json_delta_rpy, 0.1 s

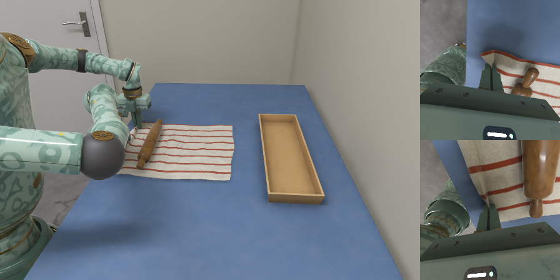R 362 60 13, 0 0 -100, 96 -28 0, 2. L 423 296 13, 0 -1 -100, 96 -29 0, 2. Base. Camera 529 -737 549, 14 84 -52, 99 -17 -2

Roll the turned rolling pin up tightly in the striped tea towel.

{"right": {"position": {"x": 3.4, "y": -0.9, "z": 13.0}, "grip": 0.00}, "left": {"position": {"x": 3.4, "y": -0.7, "z": 14.0}, "grip": 0.00}}
